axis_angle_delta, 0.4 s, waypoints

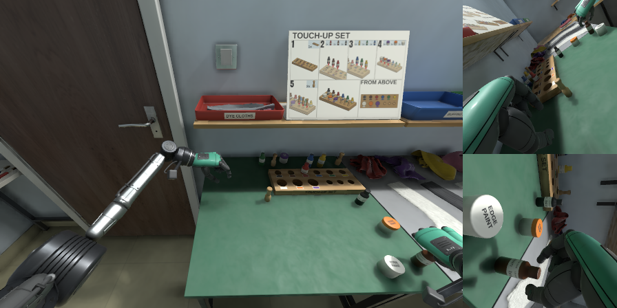R 341 -570 819, 9 -70 -71, 99 13 -1, 23, tips 15 21 124, 15 73 125, 6 44 74, -10 41 66, -22 39 60. L 582 35 868, 5 -43 -90, -11 89 -43, 21, tips 15 -22 124, 15 -71 125, 6 -44 75, -10 -40 66, -22 -39 59. Base. Head 0 28. Camera 154 0 1296, 81 0 -59, 0 -100 0

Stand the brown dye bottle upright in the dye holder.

right position: 0.0 0.0 -0.4; rotation: 0.03 -0.70 -0.71 0.8; gripper: 2.1; thumb: 0.0 0.3 0.0; index: 0.0 -0.3 0.0; middle: 0.0 0.0 -0.1; ring: 0.0 0.0 0.0; little: 0.0 0.0 0.0
left position: -0.1 0.0 0.0; rotation: -0.22 0.00 0.98 0.7; gripper: 2.1; thumb: 0.0 -0.2 0.0; index: 0.0 0.0 0.0; middle: 0.0 0.0 0.0; ring: 0.0 0.0 0.0; little: 0.0 0.0 0.0
base: 0.1 0.0 0.0
